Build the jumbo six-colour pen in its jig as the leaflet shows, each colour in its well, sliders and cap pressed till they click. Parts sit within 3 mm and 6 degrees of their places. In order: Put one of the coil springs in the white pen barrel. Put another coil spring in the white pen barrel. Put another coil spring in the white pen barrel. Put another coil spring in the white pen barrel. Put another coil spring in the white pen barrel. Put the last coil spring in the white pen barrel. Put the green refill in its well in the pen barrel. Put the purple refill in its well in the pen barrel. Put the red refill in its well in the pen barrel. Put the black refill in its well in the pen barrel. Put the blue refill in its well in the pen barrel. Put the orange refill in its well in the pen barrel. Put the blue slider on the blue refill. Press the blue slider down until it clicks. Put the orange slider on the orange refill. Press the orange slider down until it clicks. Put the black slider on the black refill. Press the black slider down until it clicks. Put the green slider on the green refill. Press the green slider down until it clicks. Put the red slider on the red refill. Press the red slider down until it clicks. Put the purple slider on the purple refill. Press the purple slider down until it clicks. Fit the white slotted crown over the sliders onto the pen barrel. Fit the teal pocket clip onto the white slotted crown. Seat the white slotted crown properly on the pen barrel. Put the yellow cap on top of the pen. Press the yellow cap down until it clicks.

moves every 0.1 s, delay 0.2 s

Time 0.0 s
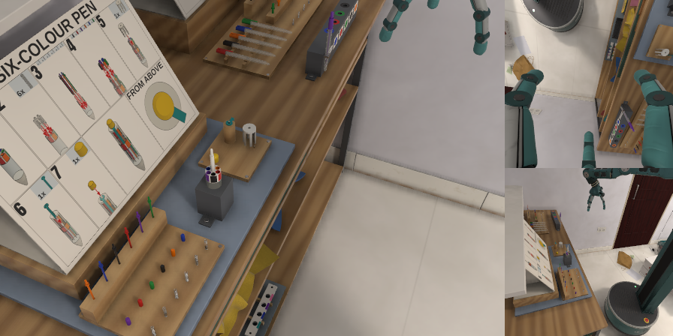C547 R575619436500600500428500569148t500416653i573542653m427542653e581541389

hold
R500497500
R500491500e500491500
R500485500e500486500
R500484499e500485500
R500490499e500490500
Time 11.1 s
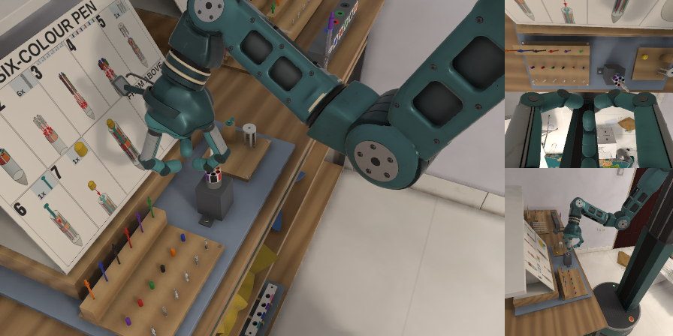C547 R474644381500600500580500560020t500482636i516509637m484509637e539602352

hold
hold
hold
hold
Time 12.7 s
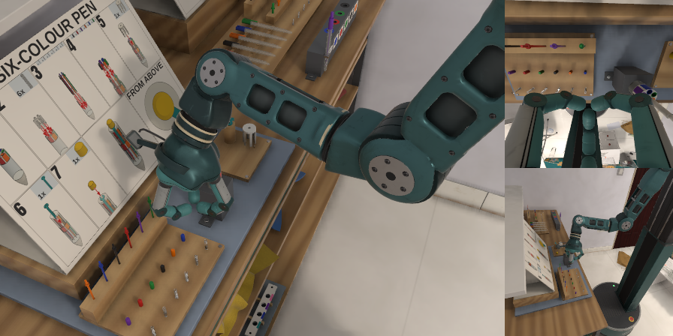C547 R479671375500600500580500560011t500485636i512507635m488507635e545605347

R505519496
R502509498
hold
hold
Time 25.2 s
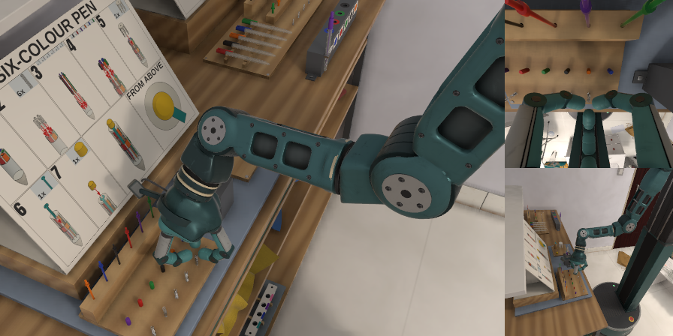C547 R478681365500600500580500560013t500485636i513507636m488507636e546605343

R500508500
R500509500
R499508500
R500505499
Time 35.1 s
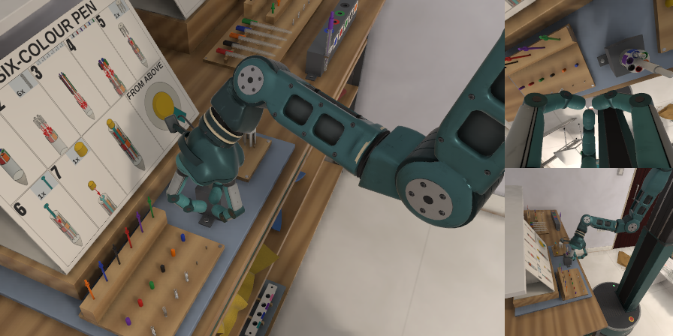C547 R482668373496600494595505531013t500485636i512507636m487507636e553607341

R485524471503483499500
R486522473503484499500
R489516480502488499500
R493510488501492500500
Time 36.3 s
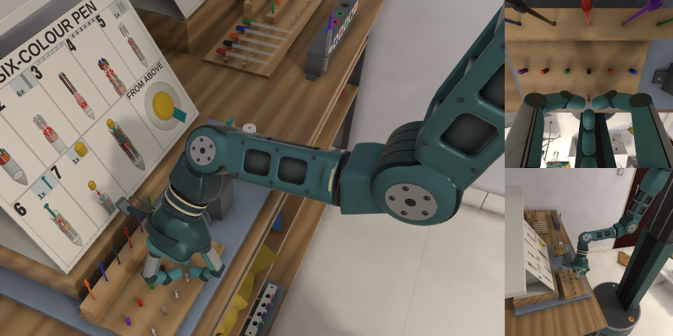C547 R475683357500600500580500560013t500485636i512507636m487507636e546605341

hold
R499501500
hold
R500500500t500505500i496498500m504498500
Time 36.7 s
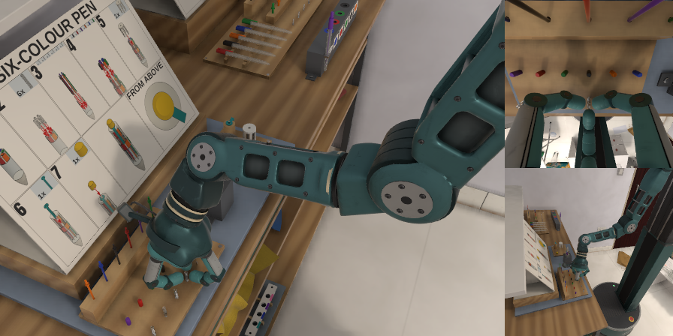C547 R474685357500600500580500560013t500485636i512507636m487507636e545605341

hold
Rt500505500i496498500
Rt500505500i496497500m504498500
Rt500505500i496497500m504498500
Rt500501499i498499499m502499499
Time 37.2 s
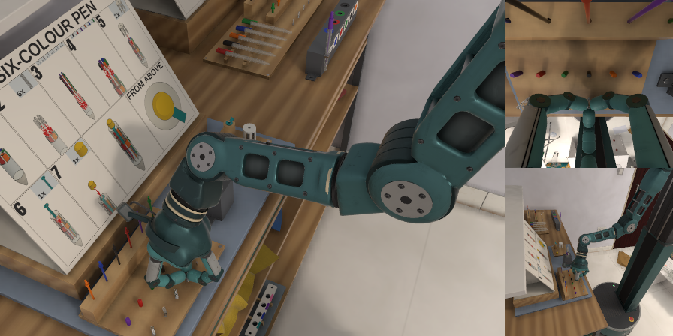C547 R474685357500600500580500560005t500490637i509505637m490505636e545605341

Rt500503497i495497495m505497495
Rt500505494i491495491m509495491
Rt500507494i490494491m510494491
Rt500506495i491495492m509495493
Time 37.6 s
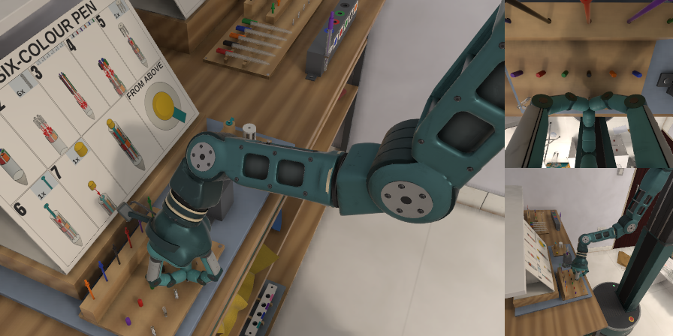C547 R474685357500600500580500560001t500492636i508504636m492505636e545605341

Ri491495493
hold
R500497500
R500491500
R499489503
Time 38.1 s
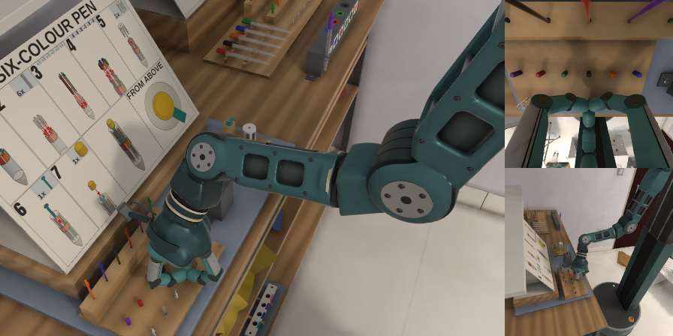C547 R474685357500600500580500560000t500492636i507504636m492505635e545605341

R499491508
R499495509
hold
R499500501
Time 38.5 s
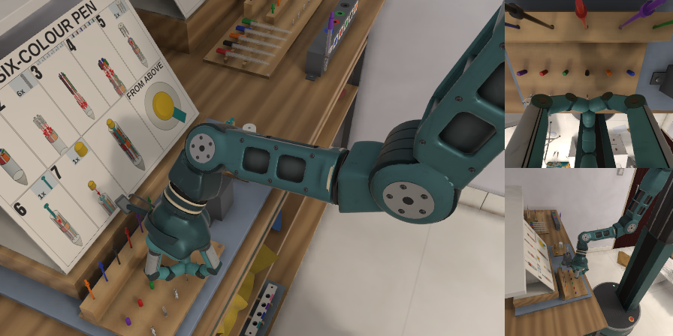C547 R474681359500600500580500560000t500492636i507504636m492505635e545605341

hold
hold
hold
R502497504501504500500
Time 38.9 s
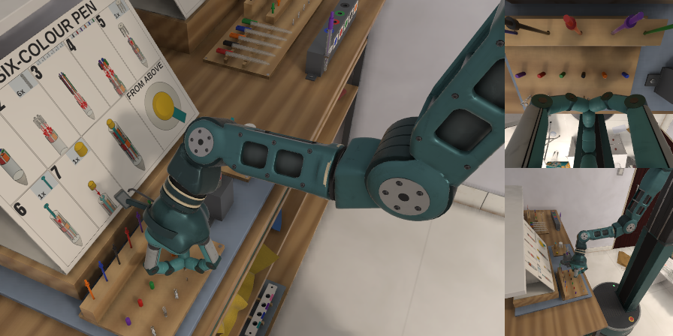C547 R474681360500600500580500560000t500492636i507504636m492505635e545605342

R503494509502509501500
R504491514502513502500
R505489517503516503500
R505488518504517503500
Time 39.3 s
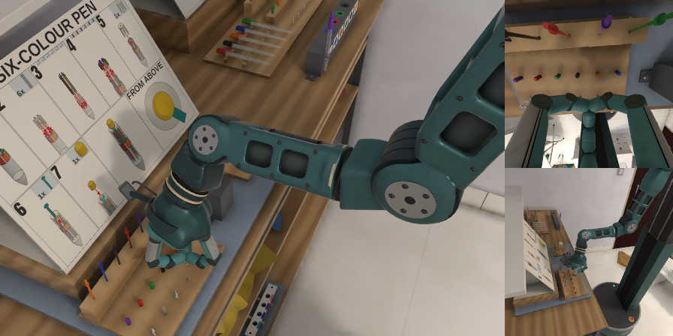C547 R475679364499600502587500550000t500492636i507504636m492505635e548606341

R505488518504517502500
R504489518503517502500
R505489518503517502500
R505488518504517503500
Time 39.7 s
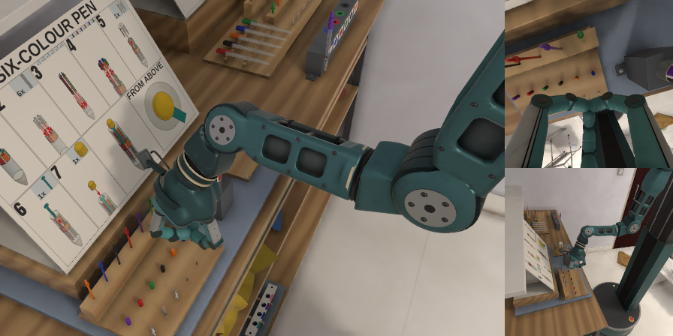C547 R476674371496600507596501530000t500492636i507504636m492505635e551607339

R504488518504517503500
R505489517504517502500
R505489517504517502500
R504488518504517502500
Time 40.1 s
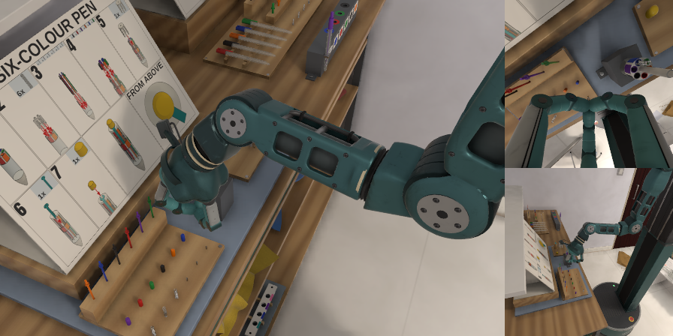C547 R478669379495599513600505504000t500492636i507504636m492505635e555607338

R505488518504517502500
R505488518504517502500
R504489517503517502500
R503491515503514502500
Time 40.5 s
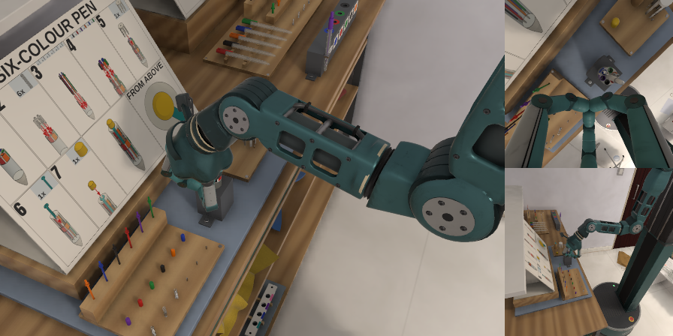C547 R480664387495598520597509479000t500492636i507504636m492505635e556607337

R502493512503510502500
R501496506502506501500
hold
hold
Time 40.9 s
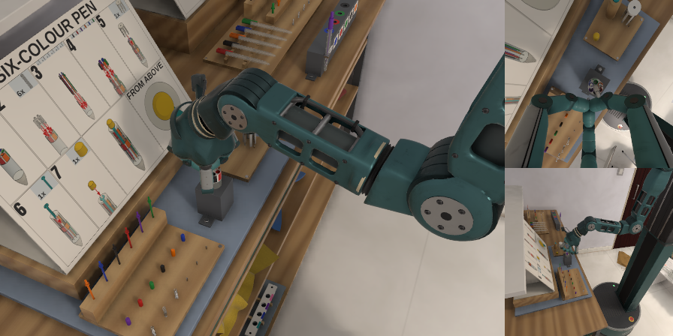C547 R481660393496597524591513462000t500492636i507504636m492505635e556607337

hold
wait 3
R503502503
R505503505
R506503505499501500500
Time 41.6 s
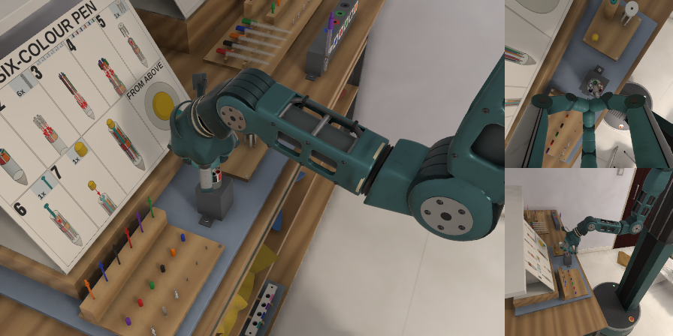C547 R482660393497597525591513461000t500492636i507504636m492505635e556607337

R506503505
R504504503
hold
R500503499
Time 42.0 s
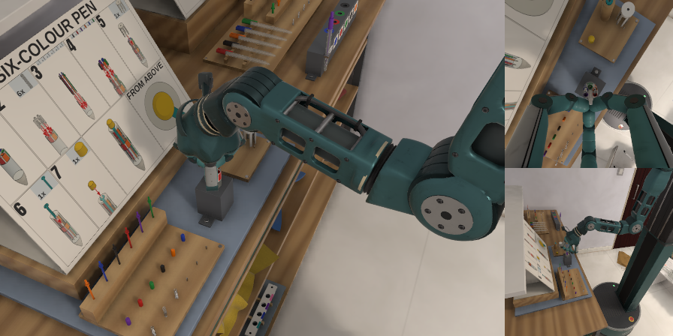C547 R484661395497597524591512460000t500492636i507504636m492505635e556607337

R500503499
R500504499
R500503500
R500502500
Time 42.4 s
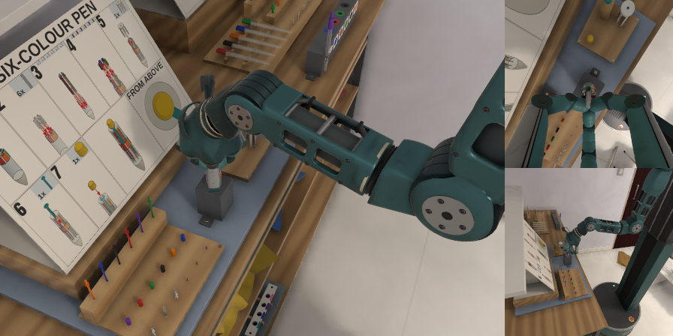C547 R484663395497597524591513460000t500492636i507504636m492505635e557607337

hold
hold
Rt500504497i493497495m507496495
Rt500501499i497499498m503499498
Rt500499500i501500500m499500500
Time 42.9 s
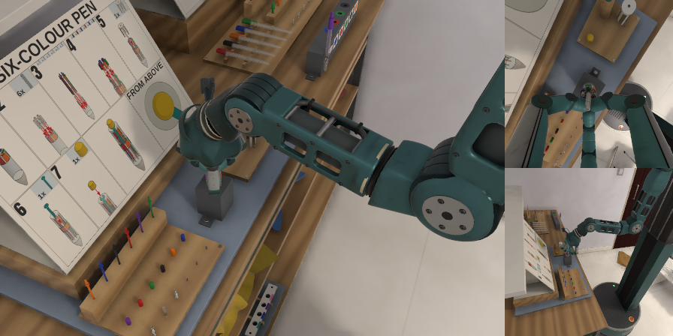C547 R484664395497597524591512460000t500492636i507504636m492505635e557607337

Rt500499500i501501500
Rt500498500i502501500m498501500
Rt500497500i502501500m498501500
Rt500496500i503502500m497502500
